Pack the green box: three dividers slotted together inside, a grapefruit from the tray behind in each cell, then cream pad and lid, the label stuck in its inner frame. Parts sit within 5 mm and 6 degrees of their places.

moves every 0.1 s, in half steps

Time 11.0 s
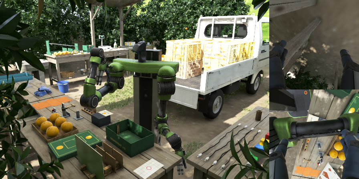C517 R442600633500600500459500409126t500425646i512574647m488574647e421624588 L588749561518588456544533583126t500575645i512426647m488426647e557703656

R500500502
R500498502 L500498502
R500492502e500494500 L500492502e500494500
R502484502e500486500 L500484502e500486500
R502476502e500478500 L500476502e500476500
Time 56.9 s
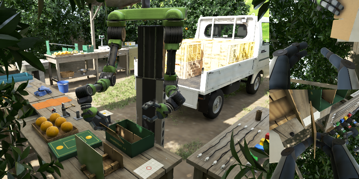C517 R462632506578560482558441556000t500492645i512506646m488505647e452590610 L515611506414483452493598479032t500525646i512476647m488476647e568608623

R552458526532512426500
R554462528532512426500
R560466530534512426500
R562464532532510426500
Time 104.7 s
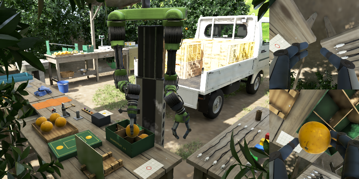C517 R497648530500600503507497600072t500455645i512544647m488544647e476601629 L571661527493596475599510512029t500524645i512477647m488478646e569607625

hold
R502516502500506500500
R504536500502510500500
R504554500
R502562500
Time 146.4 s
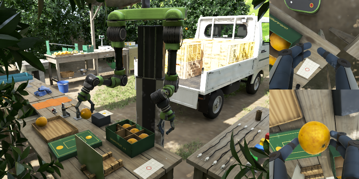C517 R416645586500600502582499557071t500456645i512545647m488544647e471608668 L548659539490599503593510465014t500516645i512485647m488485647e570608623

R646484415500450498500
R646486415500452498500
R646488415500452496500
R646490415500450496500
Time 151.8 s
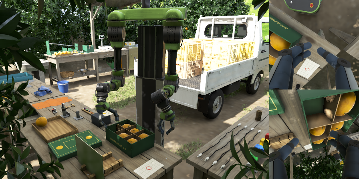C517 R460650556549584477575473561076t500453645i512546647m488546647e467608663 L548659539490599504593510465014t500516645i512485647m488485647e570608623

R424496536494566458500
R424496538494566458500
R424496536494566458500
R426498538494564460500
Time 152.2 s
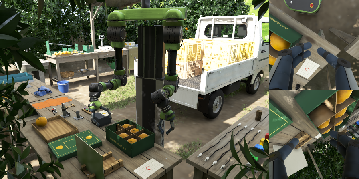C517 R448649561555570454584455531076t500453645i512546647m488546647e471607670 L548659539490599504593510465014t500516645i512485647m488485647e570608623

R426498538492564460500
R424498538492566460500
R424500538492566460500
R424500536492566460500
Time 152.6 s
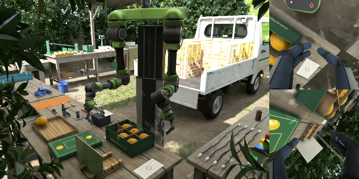C517 R435649567548555431577436503076t500453645i512546647m488546647e476607673 L548659539490599504593510465014t500516645i512485647m488485647e570608623

R426502536492566460500
R426500536492566460500
R426500536490566460500
R426500538490566460500
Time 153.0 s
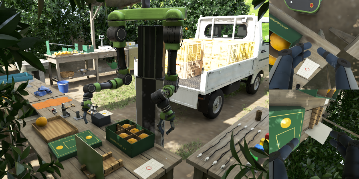C517 R424649571532543416560422483076t500453645i512546647m488546647e480606674 L548659539490599504593510465014t500516645i512485647m488485647e570608623

R426502538490566460500
R426502536490566460500
R426502534488566462500
R430502532490562464500
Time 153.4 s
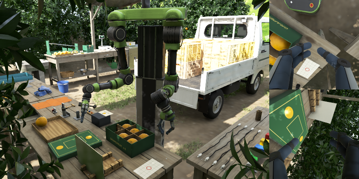C517 R410649577507533406530409470076t500453645i512546647m488546647e483606673 L548659539490599504593510465014t500516645i512485647m488485647e570608623

R450500524492546474500
R474500514
hold
hold
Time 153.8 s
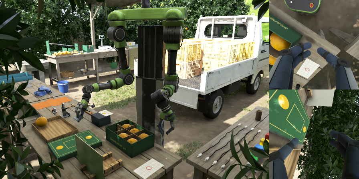C517 R402649580488529405510405469076t500453645i512546647m488546647e484606672 L548659539490599504593510465014t500516645i512485647m488485647e570608623

hold
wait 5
R478500512496522488500
R454500522492542474500
R434502530488560464500
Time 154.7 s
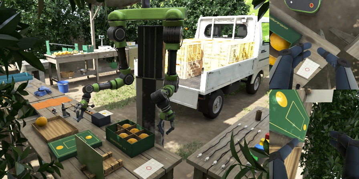C517 R399649581481529406502405470076t500453645i512546647m488546647e484606672 L548659539490599504593510465014t500516645i512485647m488485647e570608623

R428502532486566462500
R426502532486566462500
R426502532486566462500
R424502532486566460500
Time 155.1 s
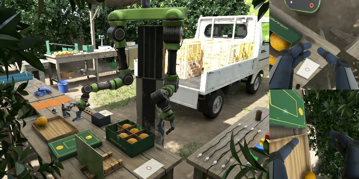C517 R386650587453529416472406483076t500453645i512546647m488546647e482606671 L548659539490599504593510465014t500516645i512485647m488485647e570608623

R426504532486566460500
R426504530484566460500
R426502530484568462500
R426502530484568462500
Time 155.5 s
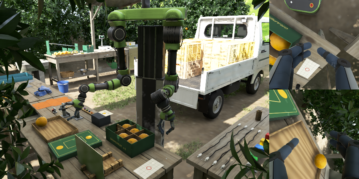C517 R375651591435535433451413503076t500453645i512546647m488546647e478607668 L548659539490599504593510465014t500516645i512485647m488485647e570608623

R426502530484566462500
R426504530484566462500
R424504528482566462500
R424504528482566462500
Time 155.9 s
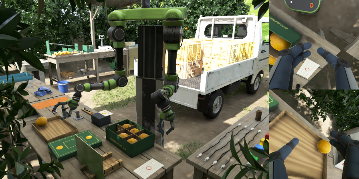C517 R362652596422546457439427532076t500453645i512546647m488546647e470608664 L548659539490599504593510465014t500516645i512485647m488485647e570608623

R426504528480566462500
R426504528480566462500
R426506528480566462500
R426506528480566462500
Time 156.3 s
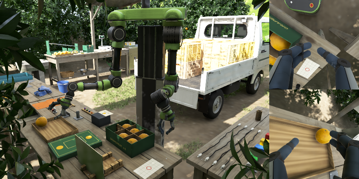C517 R347653602423562484445448565076t500453645i512546647m488546647e459607659 L548659539490599504593510465014t500516645i512485647m488485647e570608623

R428508528480566462500
R430508526478566462500
R430508528478564462500
R432510528478564462500
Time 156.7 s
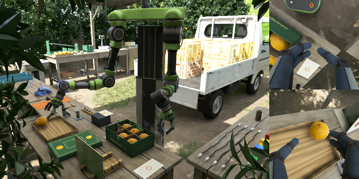C517 R337655606434575501461465585076t500453645i512546647m488546647e445605653 L548659539490599504593510465014t500516645i512485647m488485647e570608623

R432510526478564462500
R436514526476564462500
R440514524476564464500
R448518522476562466500
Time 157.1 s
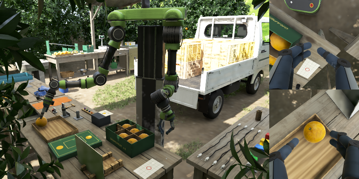C517 R325659611457590511494485599076t500453645i512546647m488546647e429599650 L548659539490599503593510465014t500516645i512485647m488485647e570608623

R458518518478556470500
R472518512480546474500
R486516508486534482500
R494510504492520490500
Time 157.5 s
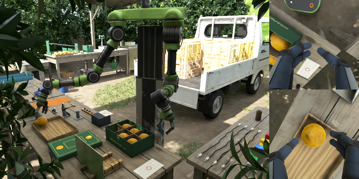C517 R319662613476596510521495598076t500453645i512546647m488546647e418593648 L548659539490599503593510465014t500516645i512485647m488485647e570608623

hold
hold
hold
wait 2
R504520500t500493500i500507500m500506500
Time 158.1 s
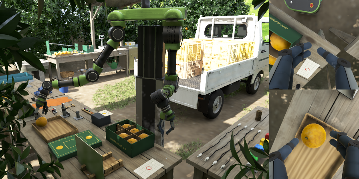C517 R318663613478597510525496597076t500453645i512546647m488546647e417592648 L548659539490599503593510465014t500516645i512485647m488485647e570608623

R506542500
R508556498498500500500t500495500m500505500
R506554500
R506538500
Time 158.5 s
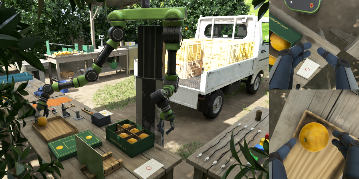C517 R319671613478597509525496597088t500447645i512552647m488552647e415591648 L548659539490599503593510465014t500516645i512485647m488485647e570608623

hold
hold
R502498500500500500500
hold
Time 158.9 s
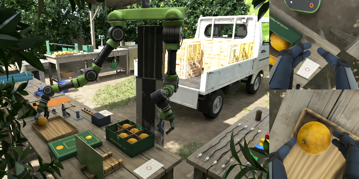C517 R319674613478597509525496597088t500447645i512552647m488552647e415591647 L548659539490599503593510465014t500516645i512485647m488485647e570608623

hold
hold
Rt500509500i500492500m500492500
Rt500512500i500489500m500488500
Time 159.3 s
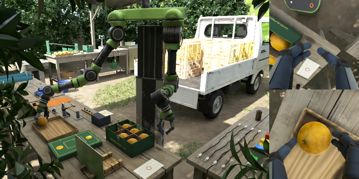C517 R319674613478597509525496597085t500448645i512551647m488550647e414590647 L548659539490599503593510465014t500516645i512485647m488485647e570608623

Rt500512500i500489500m500488500
Rt500502500i500501500m500499500
Rt500508500i500497500m500494500
Rt500514499i500492500m500490500
Rt500516498i500489499m500488499
R504496502t500517498i500487499m500485499
Ri500486499m500484499
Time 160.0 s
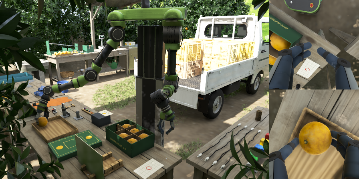C517 R319674613478597509525496597073t500456645i512545647m488546647e414590647 L548659539490599503593510465014t500516645i512485647m488485647e570608623

hold
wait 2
R502484500
R502464500
R508444498500496500500
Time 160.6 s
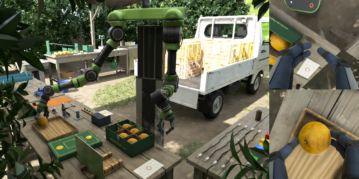C517 R319672613478597509524496597071t500456645i512544647m488545647e415591648 L548659539490599503593510465014t500516645i512485647m488485647e570608623

R520430496502488498500
R550428488502476496500
R586428474504464496500
R622438464504454494500
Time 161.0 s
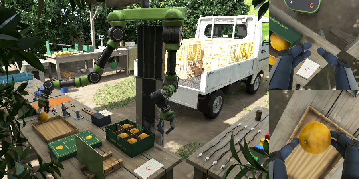C517 R325661611478597508514495599071t500456645i512544647m488545647e422595649 L548659539490599503593510465014t500516645i512485647m488485647e570608623

R644444455504450494500
R656452453504450492500
R660458451504450492500
R662462451504450492500
